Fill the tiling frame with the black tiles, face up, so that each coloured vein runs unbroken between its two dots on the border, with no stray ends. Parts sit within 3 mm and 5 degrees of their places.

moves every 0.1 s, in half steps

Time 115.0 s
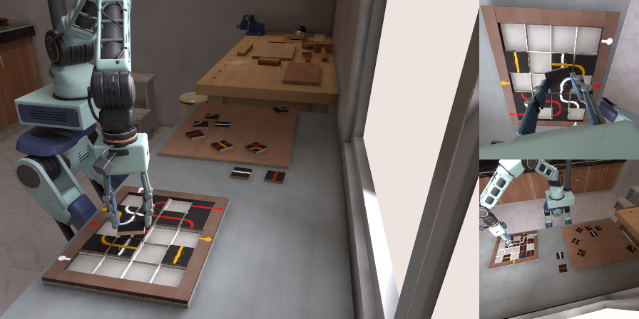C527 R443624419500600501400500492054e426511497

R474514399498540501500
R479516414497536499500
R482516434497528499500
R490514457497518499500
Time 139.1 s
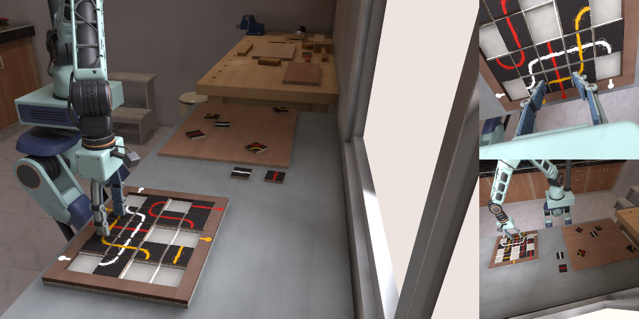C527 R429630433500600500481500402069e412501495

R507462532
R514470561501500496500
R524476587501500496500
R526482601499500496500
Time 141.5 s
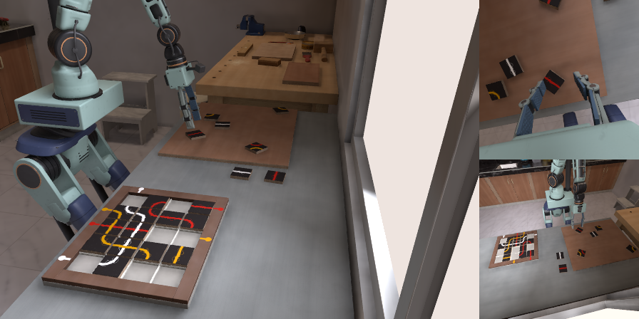C527 R464621565525597495483499401070e403476567

R528506611500498494500
R525506610500498494500
R527508609500500494500
R527510609500500494500
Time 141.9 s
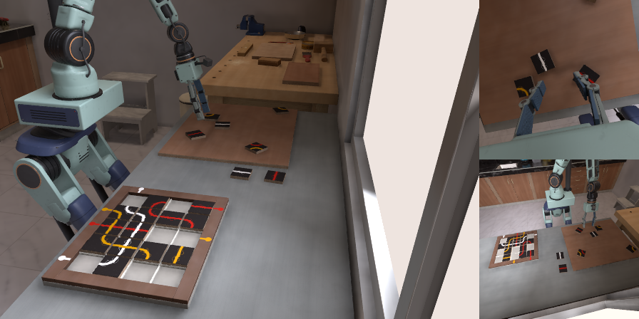C527 R470623589529596494483499401070e402481585

R526512605500498494500
R525514597502498493500
R521518580
R514518561501500496500
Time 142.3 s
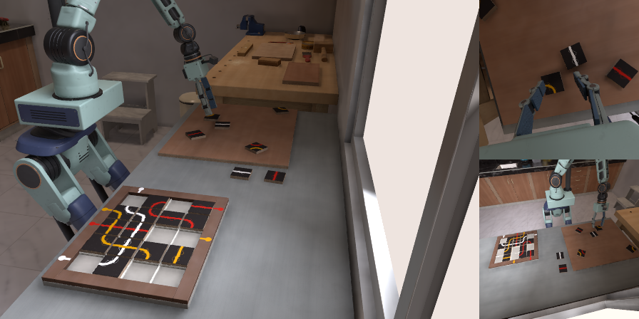C527 R475626609532595494483500401070e401489600

R509516537
R505514520
R504508505
hold
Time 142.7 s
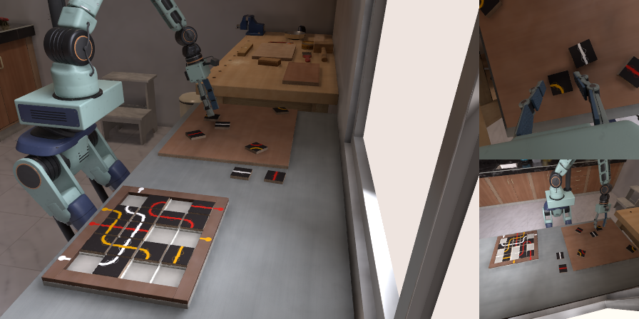C527 R476629612533594494483500401070e401492605

R500500500
hold
hold
R500512500500498500500
R498522501
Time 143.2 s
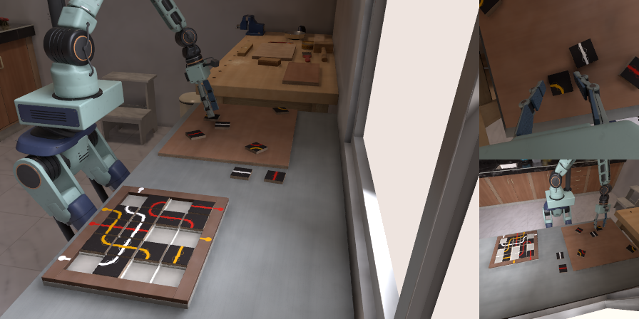C527 R476630613533594495484500401070e402493605

R498520501
R500510500
hold
R500502500
R500500500500500500478
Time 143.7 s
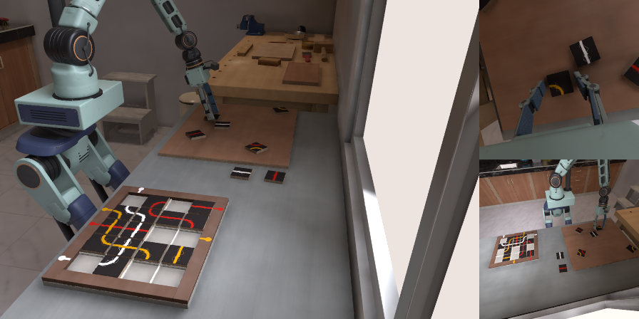C527 R476632613533594495484500401070e403494606

R500500500
hold
hold
hold
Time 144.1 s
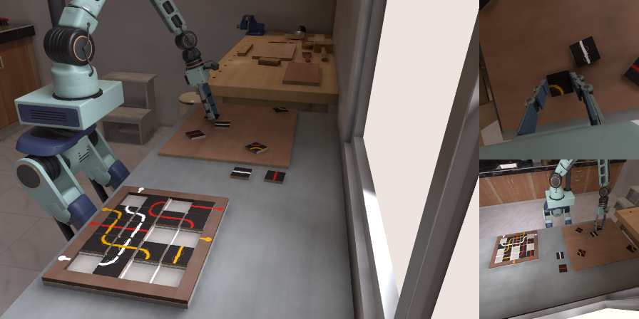C527 R476632613533594495484500401054e403494606

hold
R500500500500500500493
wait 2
R500484500
R500468494
R498462469
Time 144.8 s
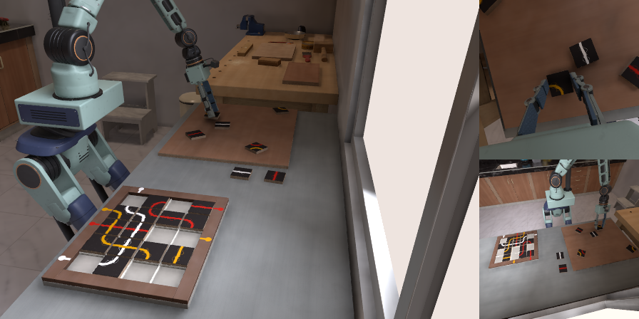C527 R476629612534594495484500401054e401492604

R496470440
R498476414
R498482397
R497486391
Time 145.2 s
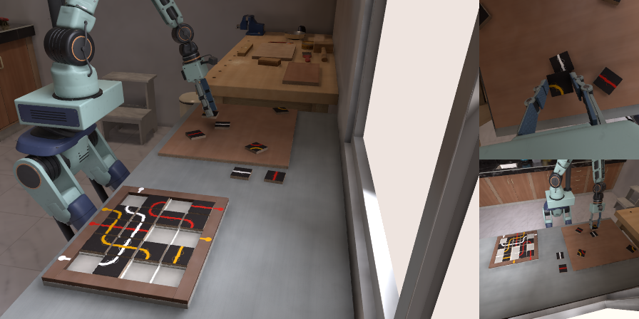C527 R475623595534594495484500401054e403485592

R497490391
R497492391
R497494391
R497494391
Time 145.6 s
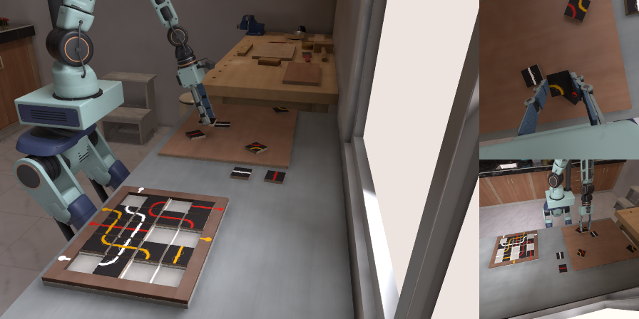C527 R474622571534594495484500401054e407479575

R497494391500502500500
R497494391
R497496391
R497496393
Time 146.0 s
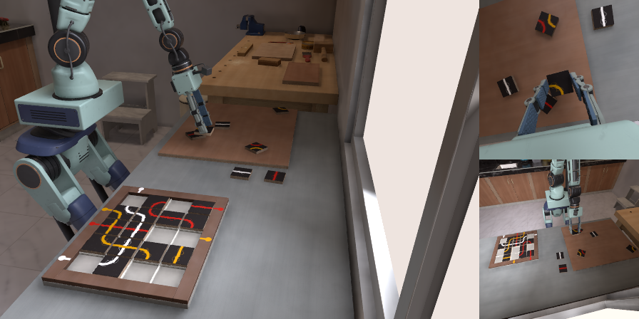C527 R473620548534594495484500401054e408477556

R499496392e497500425
R498498391e496502427
R496498389
R495498387
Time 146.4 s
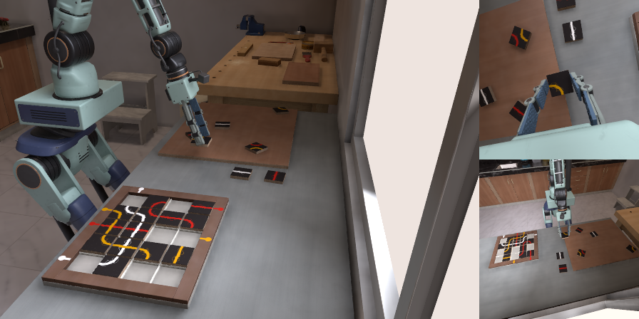C527 R473620525533594495484500401054e407477539

R495498386
R495500387
R496500389499502498500
R496500389
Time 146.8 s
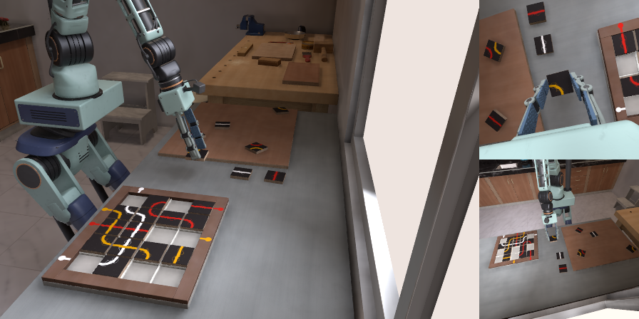C527 R472620501534594495483500401054e404480523

R497500387
R497500391
R497500391
R497500391
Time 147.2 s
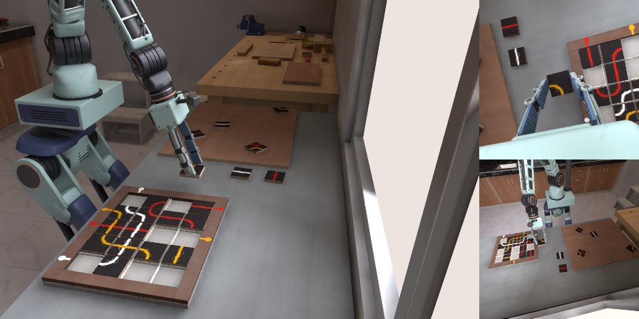C527 R471620477534594495483501401054e401485510

R496502389
R496502389
R497502391497502499500
R498504389
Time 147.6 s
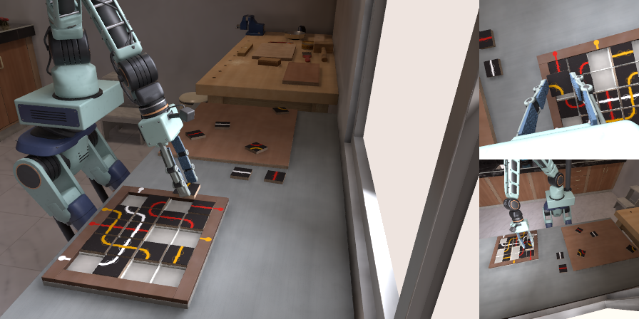C527 R470620453534594494483500402054e399492498

R498504389
R497504391
R497506391
R498508391
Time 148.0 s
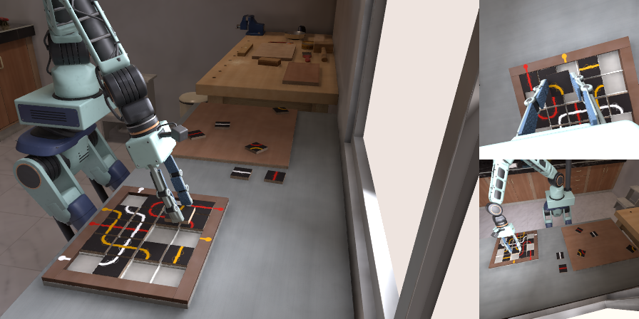C527 R469622428534594494482500402054e400503486

R498508391
R498510395
R498512401
R498512414
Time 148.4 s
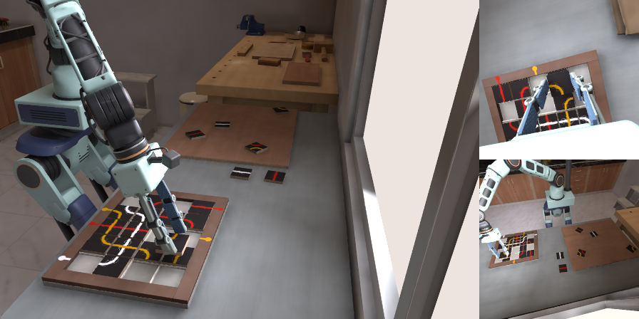C527 R468624406534594494482500402054e401519476

R498514431
R499514454
R502512474
R503506490
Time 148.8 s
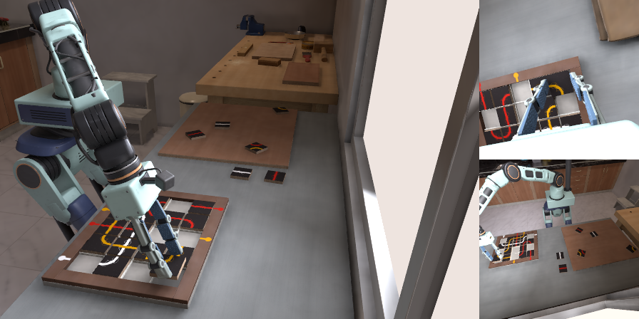C527 R467627395534594494482500402054e403531471

R501502497
hold
hold
hold
R500508500
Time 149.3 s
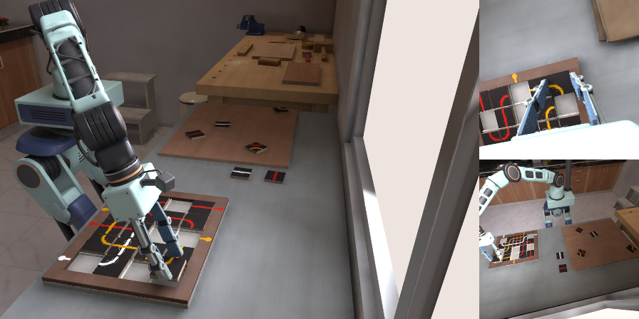C527 R468628395534594493482499402054e403531471

R500516500500502500500
R500518500
R500514500
R500508500
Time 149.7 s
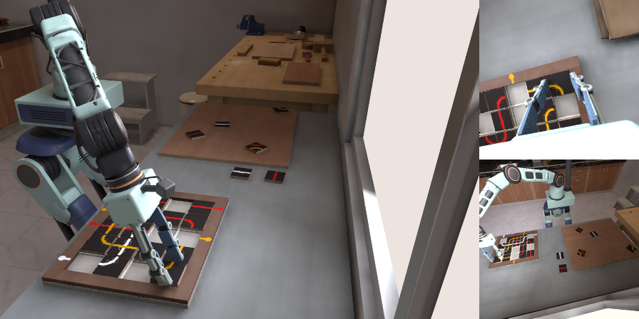C527 R468631395534594493481499402054e404533471

hold
hold
R500500500502500499510
hold
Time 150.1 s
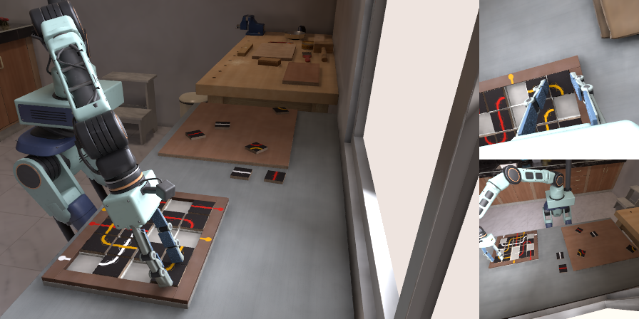C527 R468631395534594494481500402059e404533471

hold
hold
hold
hold
R500484500501500502506
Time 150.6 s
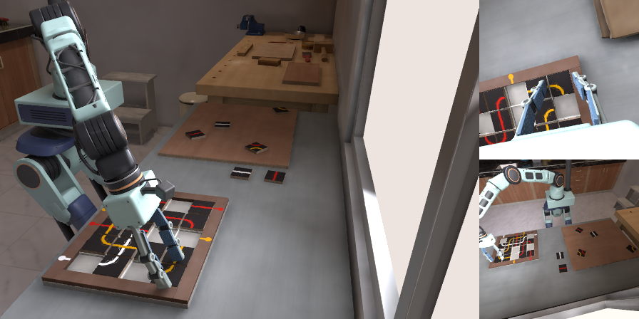C527 R467631395534594494481500402064e403534471

R502468506
R516462528499500503500
R529468554500502506500
R544474578501502508500
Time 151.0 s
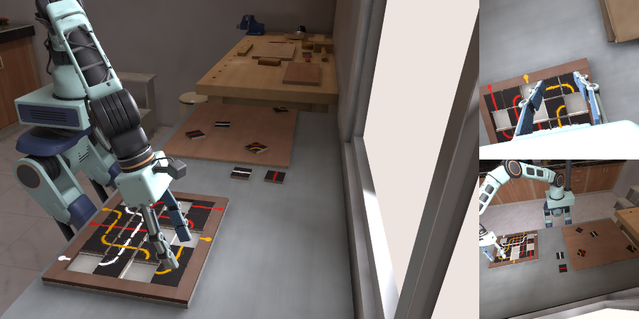C527 R472624403531595493480500402070e405526474

R551482588501502508500
R554488596503502509500
R554492596503502509500
R554494596503502509500
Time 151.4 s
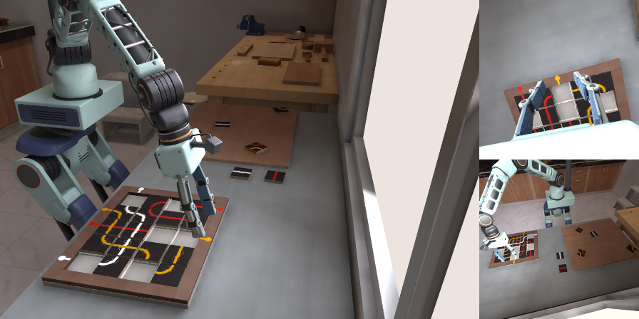C527 R484621423525597494479500402070e414514485

R555496598503502509500
R556498597501502510500
R556500597501502510500
R555500598503502509500
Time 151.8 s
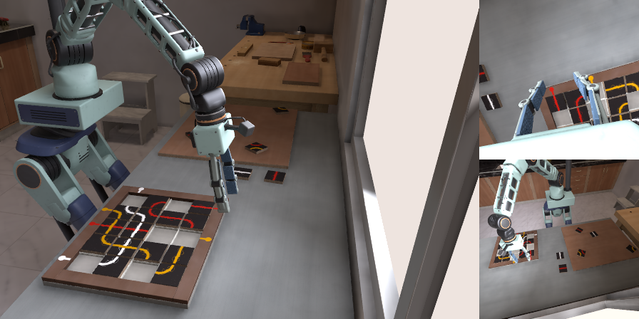C527 R497621444518598495477499403070e424510496

R554502596503502508500
R554504596503502508500
R556506595503502509500
R556508595503502509500
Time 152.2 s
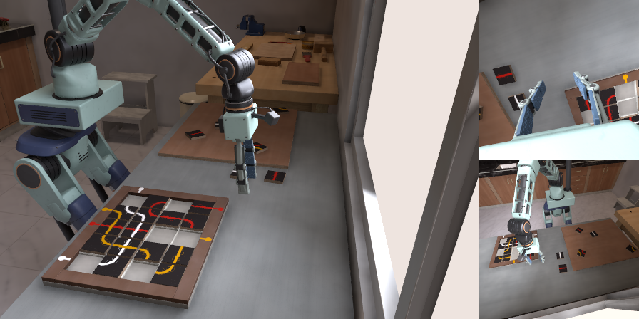C527 R509622465512599497475500403070e434510507

R556510597503502508500
R555512598503500508500
R554514596503502508500
R552518590503502508500
